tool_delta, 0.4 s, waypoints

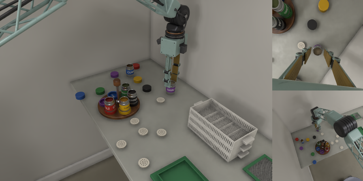R 167 610 974, 0 100 0, 60 0 80, 60. Camera 694, -2 57 82, 100 3 0

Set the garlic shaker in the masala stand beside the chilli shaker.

R500500500499500500460
